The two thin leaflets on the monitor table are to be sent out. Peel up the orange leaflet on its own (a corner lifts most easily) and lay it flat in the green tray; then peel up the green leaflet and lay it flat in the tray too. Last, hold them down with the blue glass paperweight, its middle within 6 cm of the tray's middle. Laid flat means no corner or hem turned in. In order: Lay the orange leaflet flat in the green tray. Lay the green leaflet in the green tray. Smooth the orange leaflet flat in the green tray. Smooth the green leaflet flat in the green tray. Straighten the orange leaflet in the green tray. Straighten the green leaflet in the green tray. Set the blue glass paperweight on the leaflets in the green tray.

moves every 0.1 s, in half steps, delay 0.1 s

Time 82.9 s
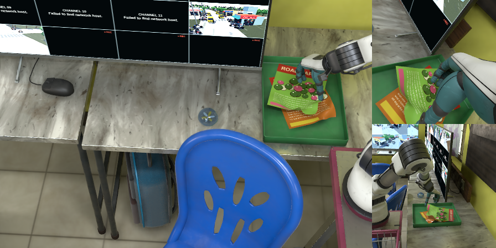C554 R592844535501600495446505584077t517485622i521577625m504577626r491533567e683734496

R488498495t498510502i500520500m500520500r497539553
R470498492500498500500i500517499m500517499r497564550
R446496487501496502500
R426498485503496501500i500503500e451516559
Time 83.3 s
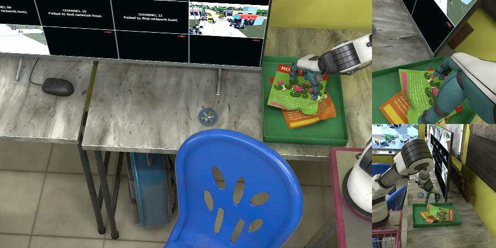C554 R587844534501600495445505583087t515495624i521597625m504597625r488581622e681734498

R411498482503496501500m500501500r500510499e433520571
R398498480503496501500e416518574
R395498478503496501500e404516569
R395498478503496501500e402518562
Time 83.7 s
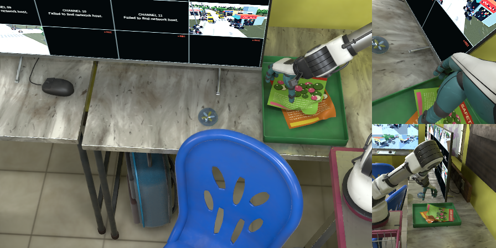C554 R567844531501600496443503582089t515495624i521599625m504598625r488599622e667737512

R395498478503496501500e398518555
R393498479503496501500e395518547
R396498479503496501500e397520537
R393498479504494502500e394522533
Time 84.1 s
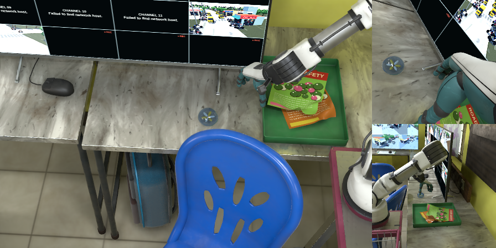C554 R542844527501600498440502580089t515495624i521599625m504598625r488599622e640741525

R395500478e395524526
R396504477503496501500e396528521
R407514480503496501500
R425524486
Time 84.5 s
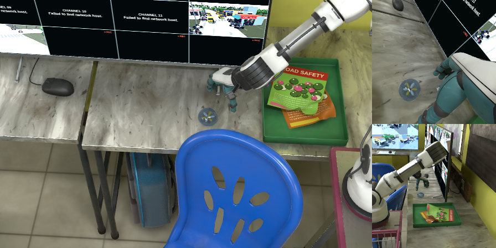C554 R523846523501600500438501578089t515495624i521599625m504598625r488599622e623745529

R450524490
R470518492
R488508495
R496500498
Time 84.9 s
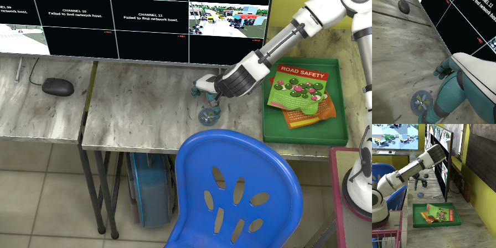C554 R513851521500600500437500578089t515495624i521599625m504598625r488599622e610751531

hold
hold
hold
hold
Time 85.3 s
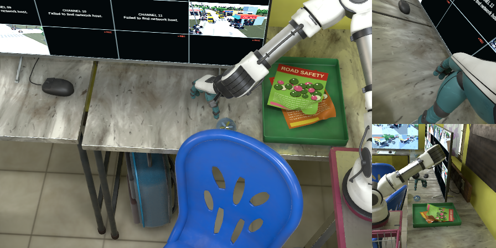C554 R512851521500600500437500578089t515495624i521599625m504598625r488599622e609752531

hold
hold
hold
R514506501
R528518505
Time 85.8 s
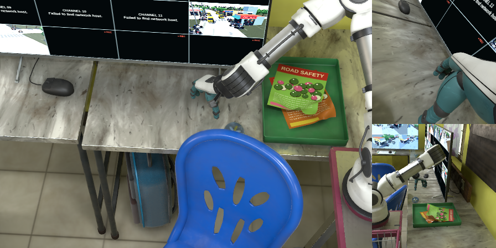C554 R513851521500600500437500578089t515495624i521599625m504598625r488599622e609752531

R536534507
R536548507
R525556504e508548526
R513554499e498552524
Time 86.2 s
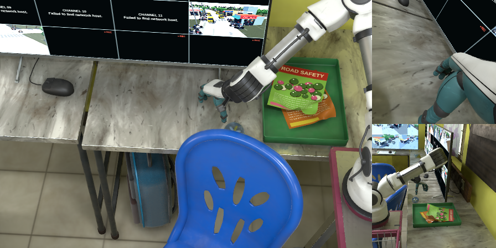C554 R519859523500600500437500578089t515495624i521599625m504598625r488599622e613755534

R505546497
R502534499
R502518499
hold
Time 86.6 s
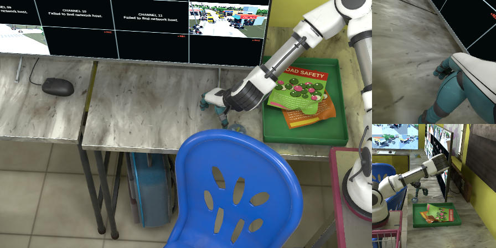C554 R520869523500600500437500578088t515495624i521599625m504598625r488599622e612764538

hold
hold
R500482500t500504501i500498500m500499500r500498500
R500464500t500510501i500495501m500497500
R499442503t500515501i500492501m500495500
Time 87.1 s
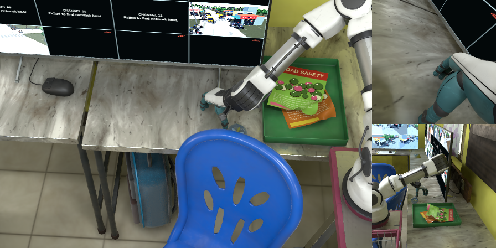C554 R520868523500600500437500578085t515497625i521597625m504598625r488598622e612764538

R501428502500498500500t500498499i500500499m500499500
R508430493500490500500i500503499e534450478
R516440484500482500500t500491499
R526464473500472500500i500501500
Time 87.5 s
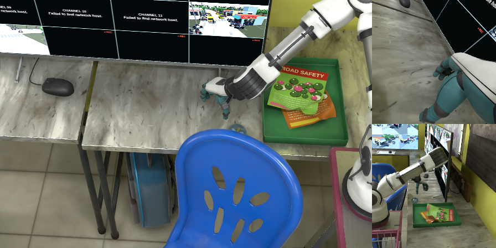C554 R521854523500600500434500575082t515499624i521596625m504596625r488597622e616754533

R536484466500466500500
R540496461498462501500
R540498461498462501500
R538498462500462500500
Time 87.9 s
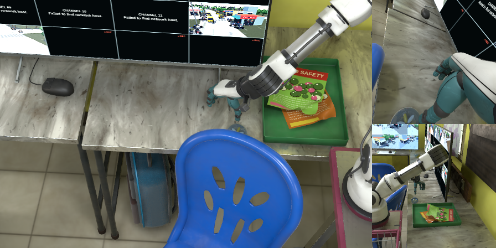C554 R528852516500600500418500557084t515497624i521596625m504596625r488597622e626748531

R538496462500464500500e544492493
R533496465498468501500
R529498470498472501500
R522498478500480500500
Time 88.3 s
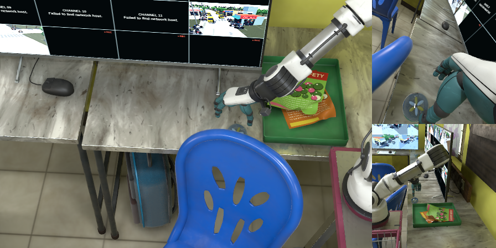C554 R535852509500600500406500534084t515497624i521596625m504596625r488597622e635746529

R516496484500486500500
R508496491
hold
hold
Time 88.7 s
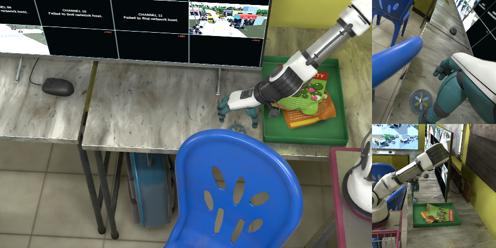C554 R537852506500600500403500526084t515497624i521596625m504596625r488597622e638745527

hold
R502508499496498500500
R502522499490496503500
R500536500488494503500
R502548499489496502500e507564535
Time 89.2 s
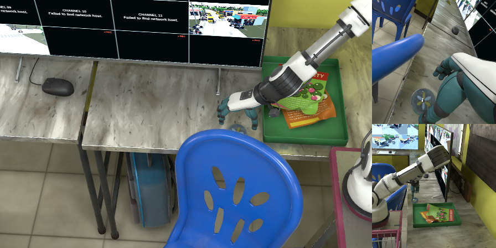C554 R537855506499600496403500524084t515497624i521596625m504596625r488597622e639747529

R501550497494498501500
R501546497
R501538497
R502530499
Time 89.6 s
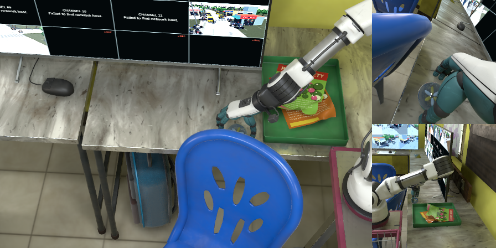C554 R537866506498600491403500523084t515497624i521596625m504596625r488597622e639760536

R502516499
hold
hold
hold
Rt500513500i500487500m500488500r500488500
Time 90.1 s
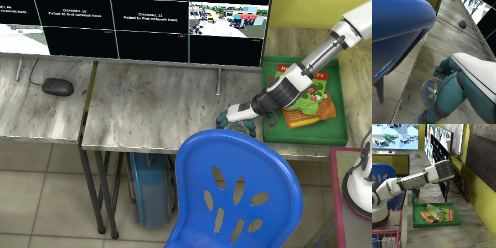C554 R537869506498600491403500523084t515497624i521596625m504596625r488597622e639766538

hold
Rt500512500i500488500m500488500r500488500
Rt500511500i500494500m500489500r500489500
Rt500511500i500494500m500497500r500495500
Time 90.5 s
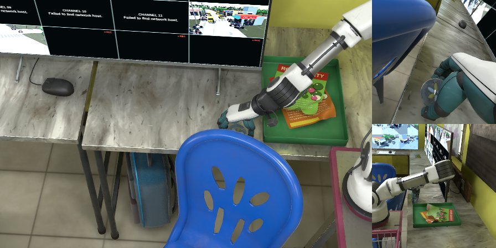C554 R537869506498600491403500523060t515509624i521583625m504584625r488584622e639766538

Rt501525497i500488499m500495499
Rt502536493i499483498m500492498r500496499
Rt502533493m500490498
Rt502534491i499479496m501486497r501494499
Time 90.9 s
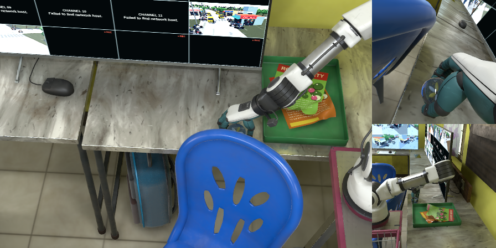C554 R537869506498600491403500523054t516514624i521581625m503584625r487581621e639766538

Rt501533492i499479496m501485497
Rt500533492m501485497
Rr501494500
hold
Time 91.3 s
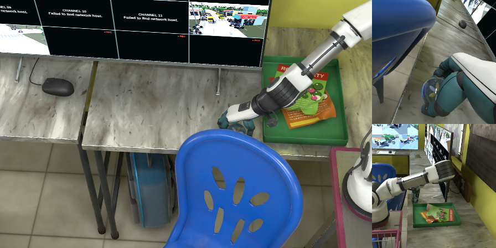C554 R537869506498600491403500523053t517513625i521579625m504583625r487580621e639766538

R502488499
R502474499
R505452501e509448476
R512432505t499534492i499482497m501487498e517420458
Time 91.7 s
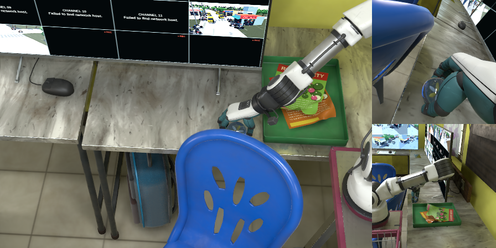C554 R537866506498600491403500523053t517513625i521579625m504583625r487579622e639763537

R523422512
R533426520
R535440524
R527458519
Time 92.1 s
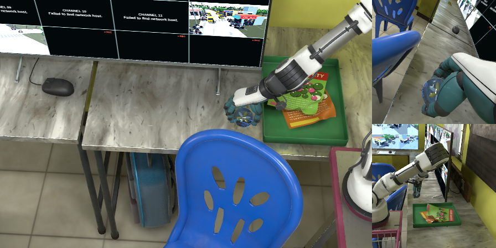C554 R542852509498600492403500523053t516513625i522579625m504583625r487580622e643744526

R518474511
R509486504t499533492
hold
hold
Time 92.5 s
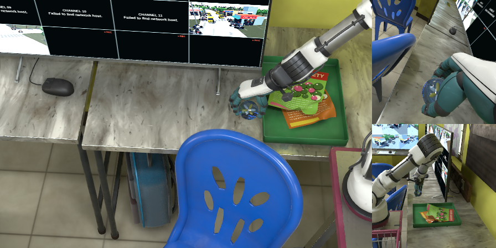C554 R545848512498600491403500523053t515513624i522579625m504583625r487580622e645733517

hold
hold
hold
R501496497
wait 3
R515496505
R530496512
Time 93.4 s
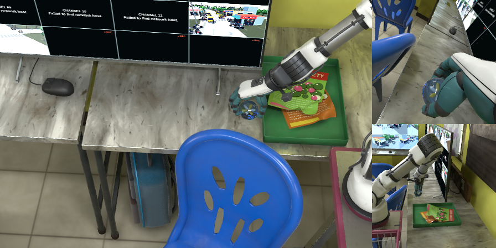C554 R545848512498600491403500523053t515513624i522579625m504583625r487580622e645733517

R550496522501502502500
R565496529501504502500
R579498537500504500500
R589498541499504498500
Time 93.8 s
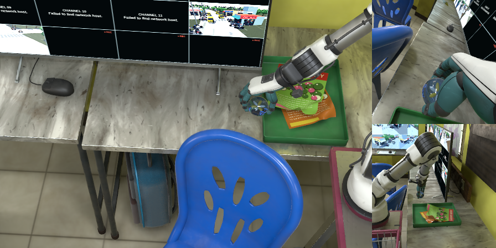C554 R554848516497600492403499524053t515513624i522579625m504583625r487580622e652731513

R596498546500506500500
R594500543t500533492i499484497
R590510540502504499500e518484471
R581518532501504497500
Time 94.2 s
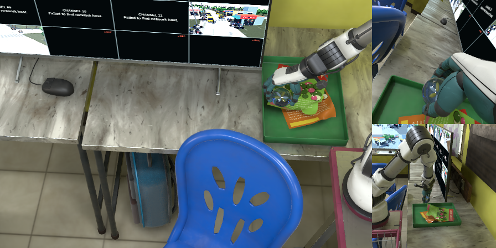C554 R575849527497600492404499527053t515512624i522579625m504583625r487580622e659723501

R573524527499504498500
R560526521500504500500
R545524513
R530516508
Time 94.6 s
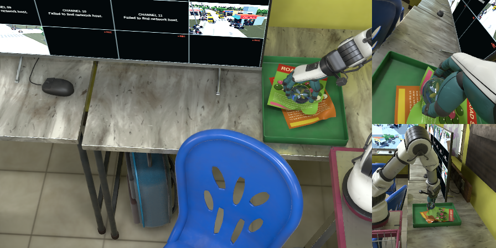C554 R588854532497600491405500530053t515512624i522579625m504583625r487580622e664726501

R515506503
R506498499
hold
hold
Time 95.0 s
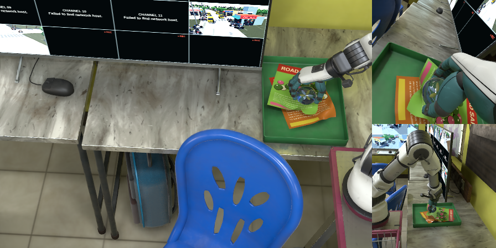C554 R592857533497600492405500530053t515512624i522579625m504583625r487580622e667728502

R501504495500502500500
R503512489
R504514486
R503514485
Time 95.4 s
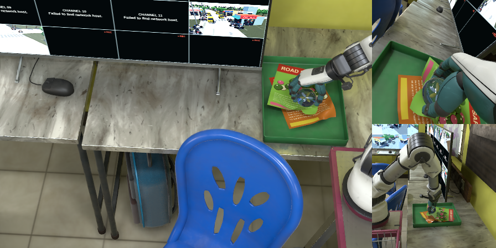C554 R592859532497600491405500531053t515512624i522579625m504583625r487580622e669730503

R501514486
R502514487
R503514489
R503514489
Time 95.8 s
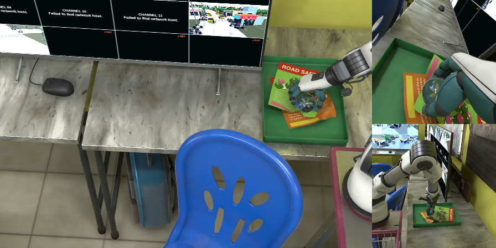C554 R592863530497600492405500531053t515512624i522579625m504583625r487580622e675736505

hold
hold
R502496499
hold
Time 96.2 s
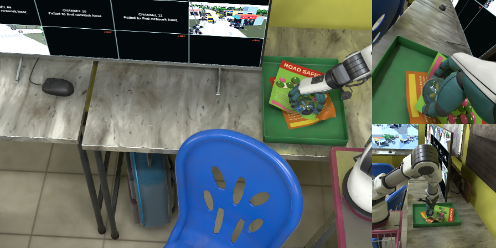C554 R592865529497600492405500531053t515512624i522579625m504583625r487580622e678740507

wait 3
R502502496
R501510495
R501512495
R500512496t500531493i498485498r501494499
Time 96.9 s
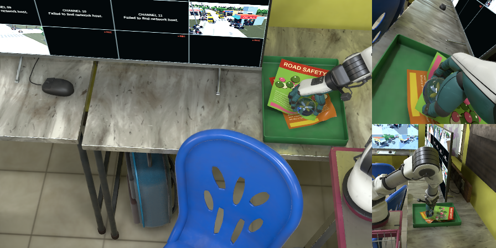C554 R593866528497600492405500531051t515514624i522578625m504583625r487579622e680742507

R500508496t500528494i498487498
R501504497t502527494i499486498m500488498r501496499
Rt501506499m500494500r500498500
Rt500477506i501512503m500506502r499502501
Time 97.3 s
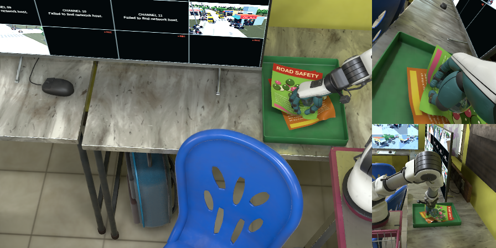C554 R592869528497600492405500531010t516541619i520563623m504569623r488575621e682746509

R501498497t499476506i501514503
hold
hold
hold
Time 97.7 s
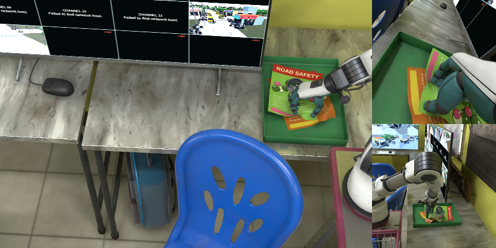C554 R592869528497600492405500531042t515519625i521575626m504576625r487577622e682746509

hold
hold
hold
hold
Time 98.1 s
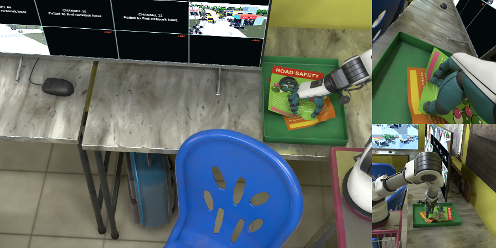C554 R592869528497600492405500531043t515518625i521575626m504576625r487577622e682746509

hold
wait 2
R502482499t500490500i500510500m500510500r500509500
R502464499t500479500i500522500m500520501r500517500
R501442497t500480500m500520500r500517500
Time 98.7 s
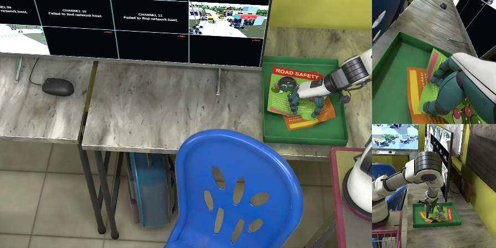C554 R592868528497600492405500531048t515516625i521578626m504578625r487579622e681744509

R500426500500502500500t500487499i500512499r500513499
R495424512502512499500
R489434525503522498500
R483454538503530498500
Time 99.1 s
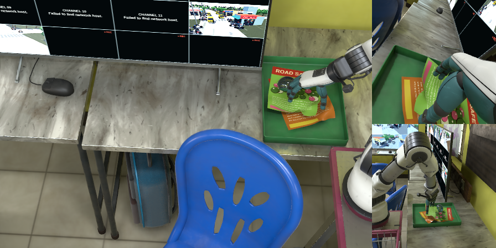C554 R592853530497600493407500537088t515495624i521598625m504598625r487598621e670725496

R479470544505536497500
R479480547505538497500e543542522
R478482545506538499500e542548529
R480482542506534499500e524540530
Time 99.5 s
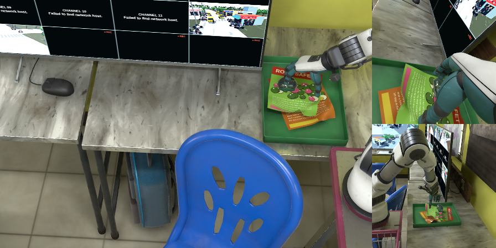C554 R588848538498600496417501556088t515495624i521599625m504598625r487598621e673728497

R483482535505528497500e508526526
R488486523505520497500e498516520
R493490516503514498500
R498494508
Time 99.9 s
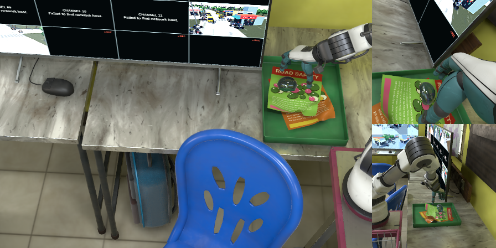C554 R584845546500600499431500572088t515495624i521599625m504598625r487598621e675733502

hold
hold
hold
R500498500501506502500
R498500501501512502500
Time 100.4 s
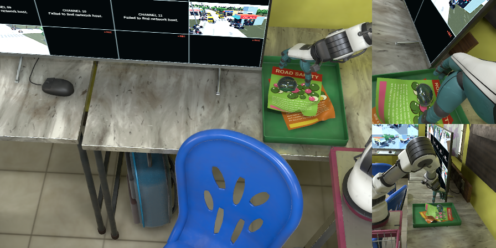C554 R583845547500600500433500574088t515495624i521599625m504598625r487598621e674733503

R498500501500520500500
R497500502502528499500
R494502506502534499500
R494504506500538500500e482520533
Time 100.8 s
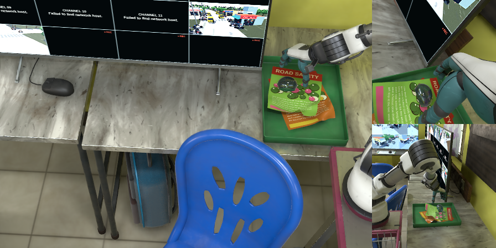C554 R582845548500600500444500583088t515495624i521599625m504598625r487598621e674736506

R494504506500538500500
R494504506500538500500
R492504507500538500500
R493504508500538500500
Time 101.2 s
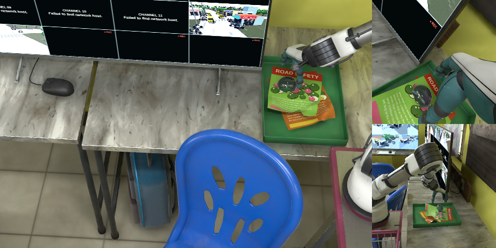C554 R581847550500600500469500595088t515495624i521599625m504598625r487598621e669739512

R495504507502538499500
R494506506502538499500e458514531
R495524503500530500500
R499542503500520500500
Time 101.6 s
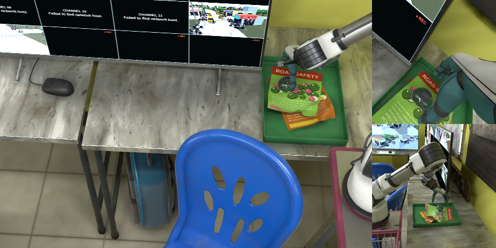C554 R579848552500600500496500600088t515495624i521599625m504598625r487598621e661741518

R500554500
R500550496
R500532488
R501510481
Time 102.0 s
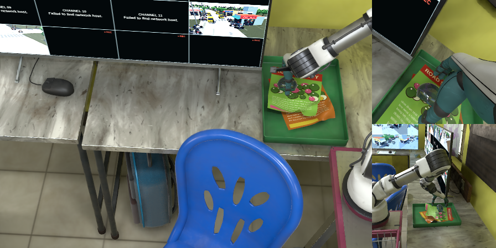C554 R579859552500600500505500600088t515495624i521599625m504598625r487599621e656749526

R500500477
R500498477
R500496477
R500496479
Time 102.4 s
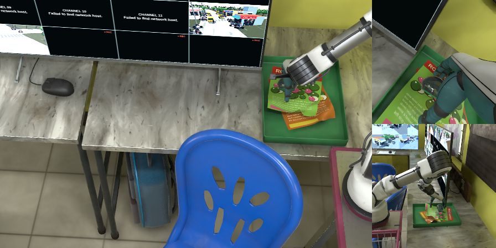C554 R579861548500600500505500600089t515495624i521599625m504599625r487599621e655750527

R501496486
hold
hold
hold
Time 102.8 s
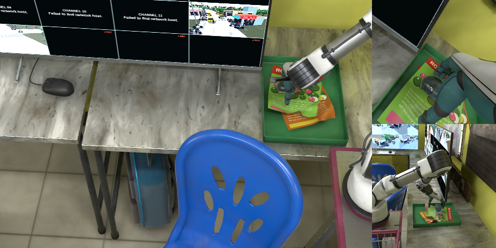C554 R578860546500600500505500600089t515495624i521599625m504599625r487599621e655750527

hold
hold
hold
hold
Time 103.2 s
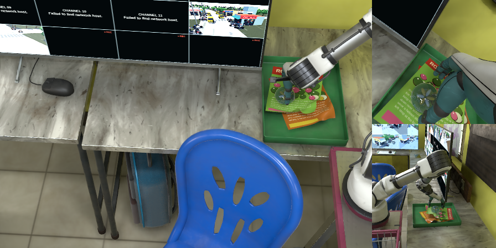C554 R578860546500600500505500600089t515495624i521599625m504599625r487599621e655750527

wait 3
R497504502
R494512506
R493520508
R494524506e493532520
